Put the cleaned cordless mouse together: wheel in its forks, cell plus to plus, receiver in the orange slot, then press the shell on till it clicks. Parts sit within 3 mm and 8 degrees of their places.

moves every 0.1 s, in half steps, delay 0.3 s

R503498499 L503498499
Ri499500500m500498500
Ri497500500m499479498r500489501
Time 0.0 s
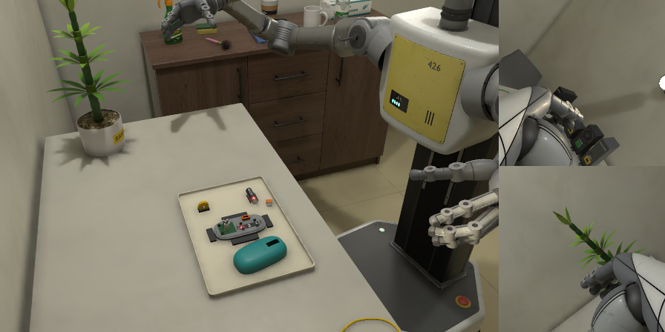C536 R454591530505519402401512498104t509490633i525612635m507613635r489613631e523636627 L557604369402520507507500600104t509510633i525388635m506387635r489387631e650668373

Ri494500500m498453484r499455493 L502500501
Ri493500499m500442458r499437468
Rm501459454r500447443
Rm502483467r500476450
Rr501495477
Rm500499493r502499493
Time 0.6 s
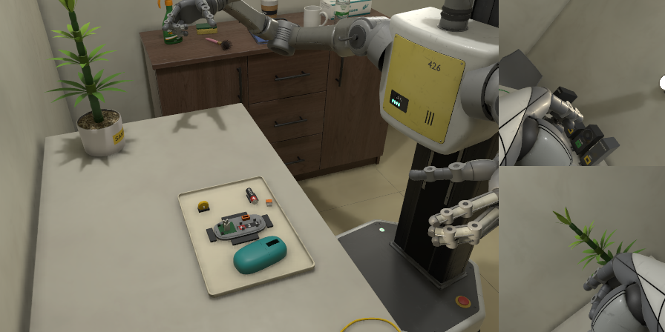C536 R454591530505519402401513498077t509490633i518612634m505555606r488555611e523636627 L557604369402520507507500600104t509510633i525388635m506387635r489387631e650668373

R502498501r501500497
Rm500500497
R503500495
R504504483501498498500
R504510472502496497500e483504486
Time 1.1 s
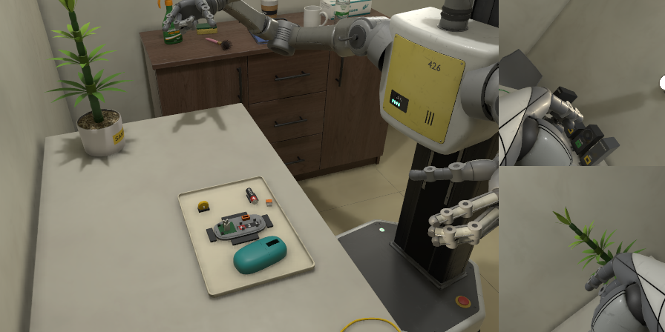C536 R454591530505519402401513498073t509490633i517612634m506547581r489543572e523636627 L557604369402520507507500600104t509510633i525388635m506387635r489387631e650668373

R504514457501494496500e475510476
R506518444502492494500e470506473
R511522433503490495500e467500471
R517524420506488494500e460502463
R522526409506488494500e453500454
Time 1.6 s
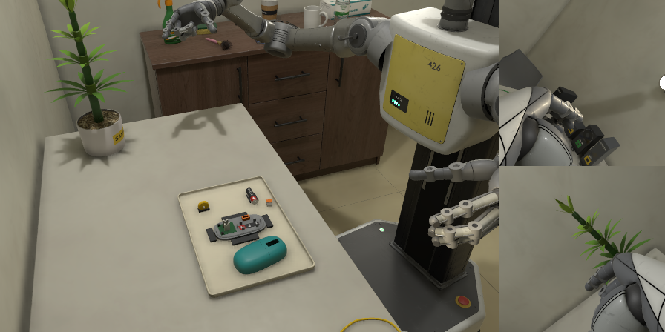C536 R455594522509519402401516494074t509490633i517612634m507547581r489543572e520636624 L557604369402520506507500600104t509510633i525388635m506387635r489387631e650668373

R530528397509486494500 L503498499
R537530390511484495500
R546530384512482496500
R557530379514482497500e441474427
R566532376517482499500e442466425
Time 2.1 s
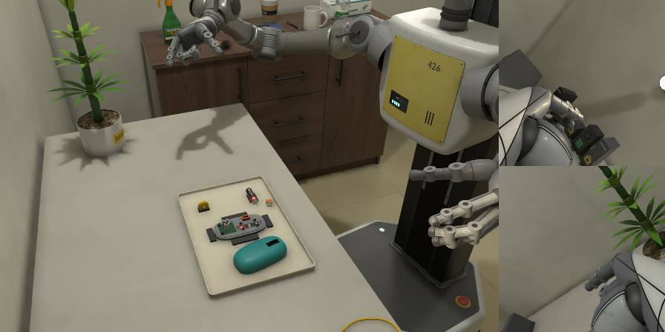C536 R460601501520524405403521485074t509490633i517612634m507547581r489543572e509636614 L557604369402520506507500600104t509510633i525388635m506387635r489387631e650668373

R574534379519482503500e442454421
R581538386522482507500e446448416
R584542395525482509500e451440412
R585544405525484512500e456430411
R584548417525486517500e464418413
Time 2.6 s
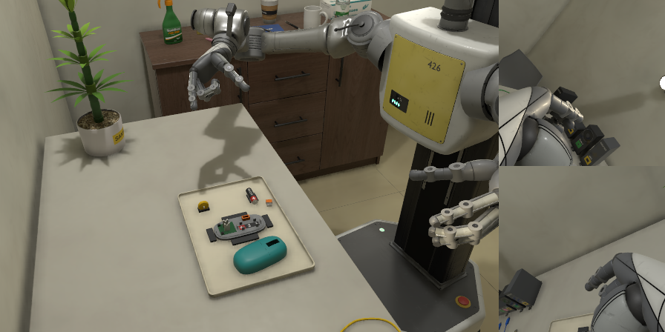C536 R478612465537538415408526471074t509490633i517612634m507547581r489543572e493628594 L557604369402520506507500600104t509510633i525388635m506387635r489387631e650668373

R579552432527488521500e471416413
R571552449528490523500e480410415
R556554463528492526500e490400418
R541550479527494528500e500396425
R526546491526496529500e507400432
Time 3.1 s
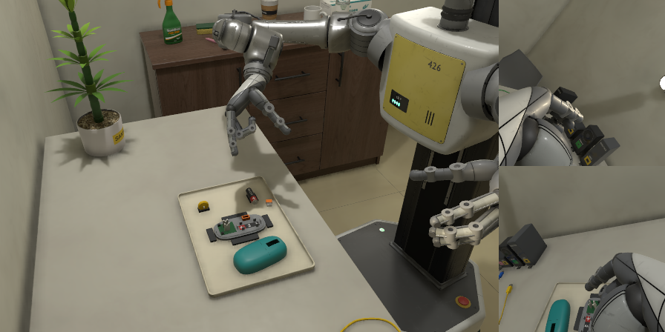C536 R500627443540562433409520464074t509490633i517612634m507547581r489543572e483609571 L557604369402520506507500600104t509510633i525388635m506387635r489387631e650668373

R511542502524498533500e515400438
R497536512521500533500e523402443
R484526521519502532500e530408448
R474516524519502532500e533410455
R467508528518504531500e537416460
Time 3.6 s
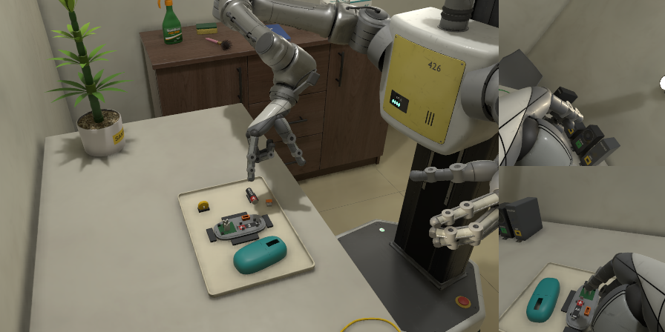C536 R507642439522585451407503463074t509490633i517612634m507547581r489543572e483583552 L557604369402520506507500600104t509510633i525388635m506387635r489387631e650668373

R463502530514504529500e539424466
R462494532511504527500e539432473
R463488530509506526500e536442476
R465484527509506523500e533450479
R469484525507504519500e530458484
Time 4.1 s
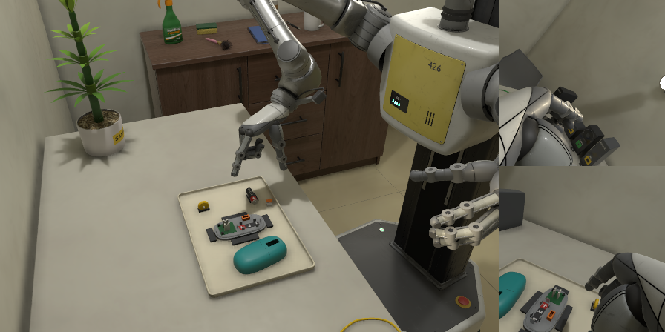C536 R497645446495593464408482465074t509490633i517612634m507547581r489543572e492559541 L557604369402520507507500600104t509510633i525388635m506387635r489387631e650668373

R474486521504504515500e525466488
R482488517504504512500e518476488
R489490512e513486492
R496494507
hold
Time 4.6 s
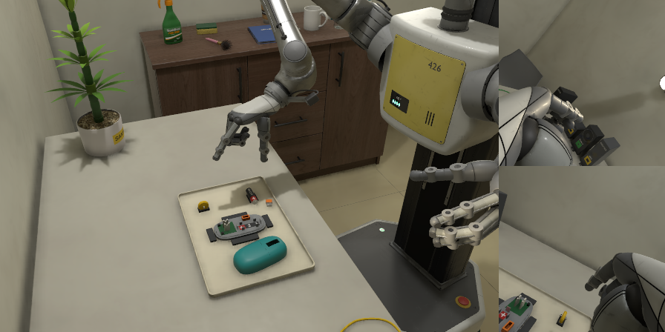C536 R487642453477593470411468467074t509490633i517612634m507547581r489543572e501546538 L557604369402520507507500600104t509510633i525388635m506387635r489387631e650668373

hold
R501500503499500502500
hold
hold
hold
hold
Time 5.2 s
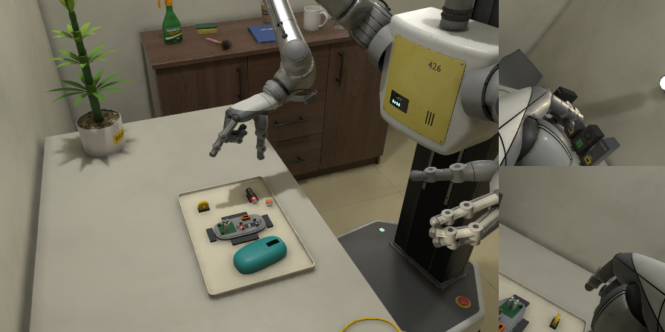C536 R486641454475592471412466467074t509490633i517612634m507547581r489543572e502544537 L557604369402520507507500600104t509510633i525388635m506387635r489387631e650668373

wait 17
R494502498501500498500t500503501i499495502
R486508496499500497500t501506501i499490502
R480514494499500494500t502509500i500487501
R476516493497500493500t501510500i500488500
R471520493496500492500t501510500i500491500
R466522489497500491500t502510500i500491500
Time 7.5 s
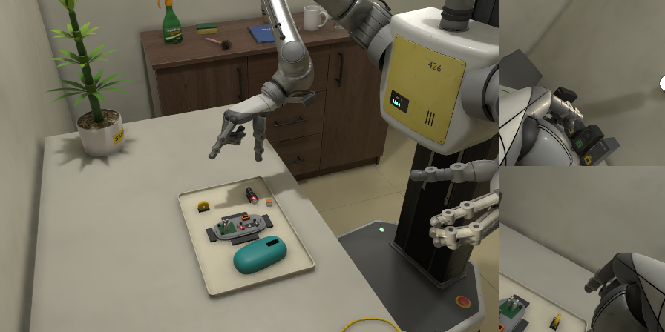C536 R485642453476593471412467467068t509493634i516607636m507547581r489543572e502545537 L558604369402520507507500600104t509510633i525388635m506387635r489387631e650668373

R465524488497500491500t502510500i500490500
R464524486497500491500t502510500i500490500
R465524488497500491500t502510500i500490500e486524496
R467520488496500492500t502510500i500495500e489520495
R471514490497500493500t501508500i500494499
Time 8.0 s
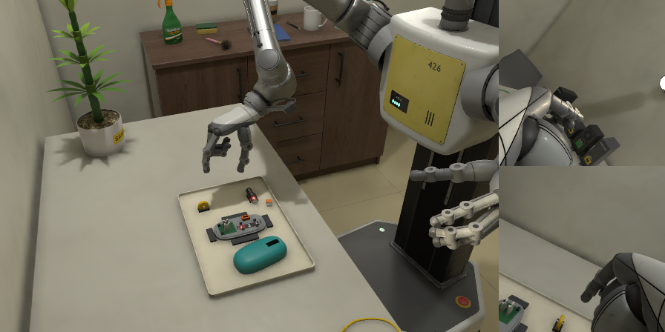C536 R476648450484593469409473468043t512509634i516589636m507547581r489543572e497551538 L557604369402520507507500600104t509510633i525388635m506387635r489387631e650668373

R472510491497500493500t500502500i501492499m500500499r500501499
R477506492496500495500t501521495i503472492m500500497r500501497
R480504494498500496500t500499500i499500500m500501500r500501500
R486504496499500497500t500499501i499508502m500500501r500500501
R493506500499500497500
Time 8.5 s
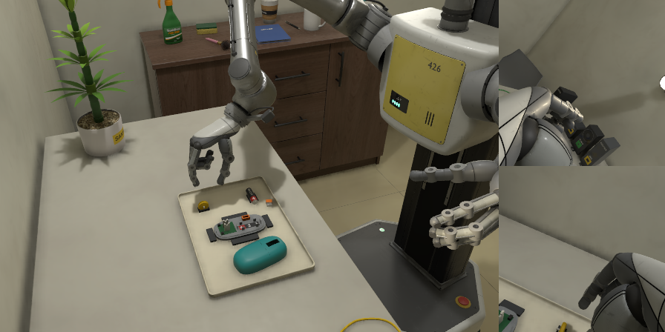C536 R468653446491594467407480469025t514522634i517578635m507547580r489543571e494556537 L557604369402520507507500600104t509510633i525388635m506387635r489387631e650668373

R499504502
hold
R501498503
hold
hold
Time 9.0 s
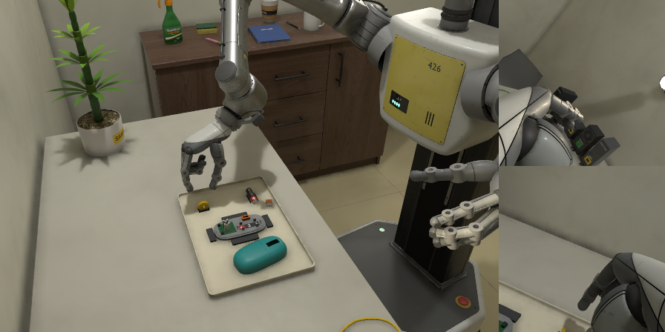C536 R464655444494594466407482469022t514524634i516577636m507547580r489544571e493558537 L557604369402520507507500600104t509510633i525388635m506387635r489387631e650668373

hold
R502498504
hold
hold
R501498503
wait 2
R503512495
R504526486498498499500
R502536487
R501538491
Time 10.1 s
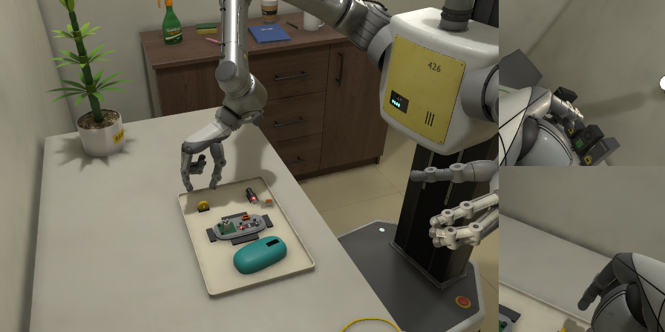C536 R464655444494594466407482469022t514524634i516578636m507547580r489544571e493558537 L557604369402520507507500600104t509510633i525388635m506387635r489387631e650668373

R502532497
R502522501
hold
R502502504
hold
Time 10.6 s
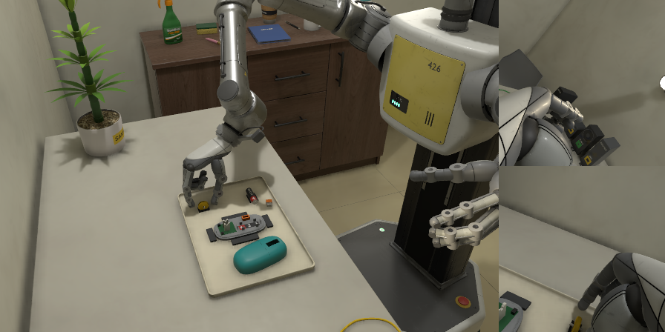C536 R465665441495594465407483468022t514524634i516578636m507547580r489544571e490565533 L557604369402520507507500600104t509510633i525388635m506387635r489387631e650668373

Rt501505500i500495500
Rt501508500i500492500
Rt502511500i500489500
Rt501505500i500493500
Rt500500499i500497500
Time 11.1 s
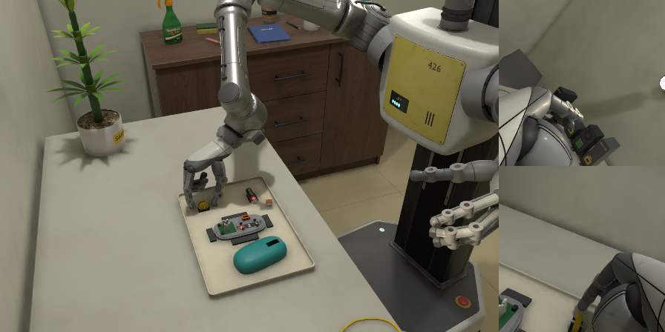C536 R465666441495594465407483468018t515526634i517575636m507547580r489544571e490566533 L557604369402520507507500600104t509510633i525388635m506387635r489387631e650668373

Rt500504498i501494498r500500499
Rt501509497i502489496m500500497r500500497
Rt501512497i502487496
Rt501512497m500500496r500500497
Rt501512497i501489497m500500497r500500497
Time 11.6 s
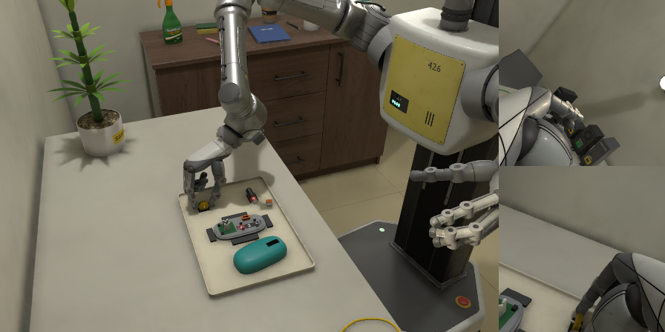C536 R465666441494594465407483468010t515531634i517569636m507547580r489544571e490566533 L557604369402520507507500600104t509510633i525388635m506387635r489387631e650668373

Rt501512497m500500497r500500497
Rt501511497m500500497r500500497
Rt501511497m500500497r500501497
R503492499t501511497m500500497r500501497e504492491
R505480496t501511497m500500497r500501497
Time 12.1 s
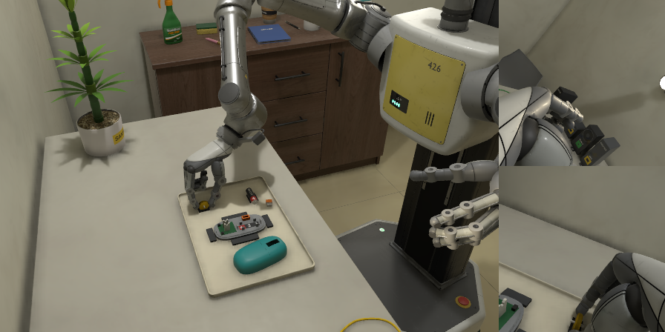C536 R465666441494594465407483468009t516532634i517568636m507547575r489544566e490566533 L557604369402520507507500600104t509510633i525388635m506387635r489387631e650668373

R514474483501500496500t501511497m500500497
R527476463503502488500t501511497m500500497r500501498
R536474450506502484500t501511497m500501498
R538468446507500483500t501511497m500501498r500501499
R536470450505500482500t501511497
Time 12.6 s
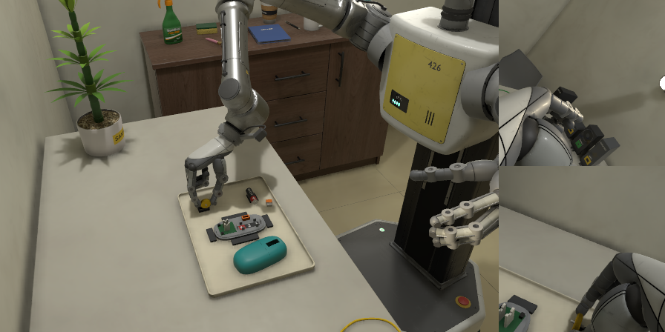C536 R467662438497594466406485468009t516532634i516568636m507547570r489545561e491563531 L557604369402520507507500600104t509510633i525388635m506387635r489387631e650668373

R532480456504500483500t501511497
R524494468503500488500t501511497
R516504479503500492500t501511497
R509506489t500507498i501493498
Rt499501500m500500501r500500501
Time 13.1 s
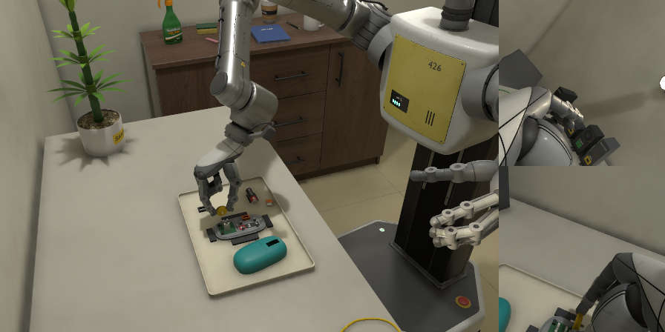C536 R477656424511595471405501469010t516532634i516568636m507548567r489546560e496560521 L557604369402520507507500600104t509510633i525388635m506387635r489387631e650668373

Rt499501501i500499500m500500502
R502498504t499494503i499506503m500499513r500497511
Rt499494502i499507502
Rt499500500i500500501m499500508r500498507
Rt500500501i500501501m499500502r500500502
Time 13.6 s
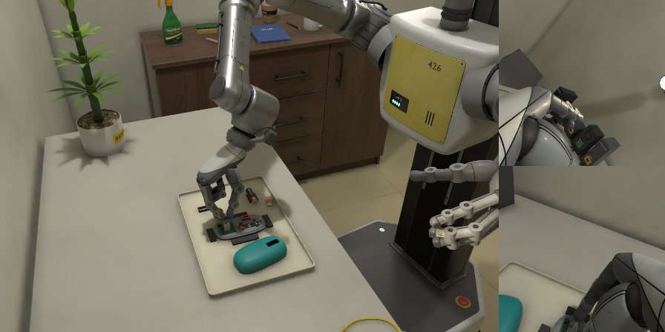C536 R479657422513595472405504469000t517541632i518558633m507548569r489546561e496562518 L557604369402520507507500600104t509510633i525388635m506387635r489387631e650668373

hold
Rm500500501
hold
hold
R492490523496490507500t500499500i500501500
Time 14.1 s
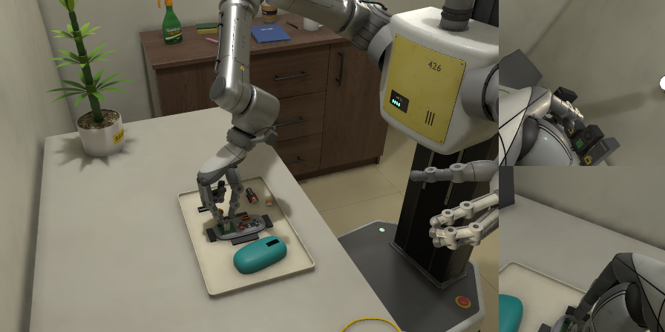C536 R479658422513595472405504469002t516537635i517563636m506547580r489543571e496562518 L557604369402520507507500600104t509510633i525388635m506387635r489387631e650668373

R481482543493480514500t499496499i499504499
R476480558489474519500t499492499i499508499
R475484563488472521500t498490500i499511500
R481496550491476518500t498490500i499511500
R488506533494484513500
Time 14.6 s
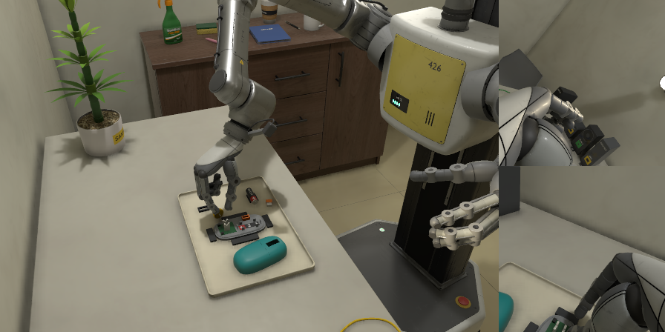C536 R476655428509595470409496460005t516535634i517565635m507547581r489543571e495560524 L557604369402520507507500600104t509510633i525388635m506387635r489387631e650668373

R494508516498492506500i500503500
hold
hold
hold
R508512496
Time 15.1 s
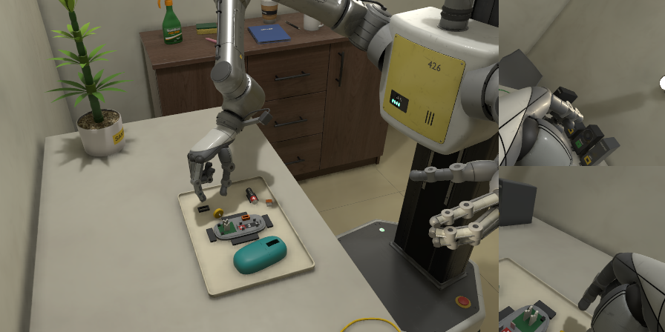C536 R472655437503594465417483446022t514524634i516577635m507547581r489543571e491561538 L557604369402520507507500600104t509510633i525388635m506387635r489387631e650668373

R512526489
R511536491
R508538496
R506532499e492526483
R502522501
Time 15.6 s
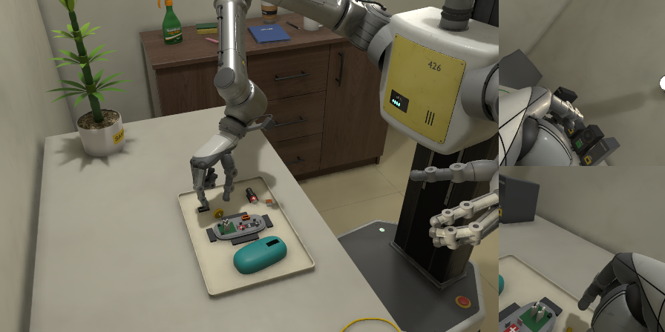C536 R473659435503594465417483446022t514524634i517578635m507547581r489543571e491563536 L557604369402520507507500600104t509510633i525388635m506387635r489387631e650668373

R501510503
hold
hold
Rt501504500i500497500
Rt501507500i500493500
